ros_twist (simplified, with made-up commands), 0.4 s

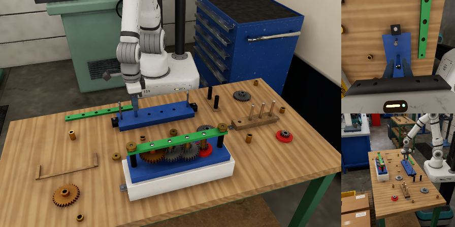R 392 -95 82, 0 0 -100, -99 -16 0, 23. Base. Camera 1248 -50 724, -77 9 -63, 12 99 -1

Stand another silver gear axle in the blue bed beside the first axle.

twist: {linear: {x: 0.001, y: 0.001, z: 0.049}, angular: {x: 0.00, y: 0.00, z: 0.00}}
gripper: {position: 0.024}
cmd_vel: {linear: {x: 0.000, y: 0.000}, angular: {z: 0.000}}
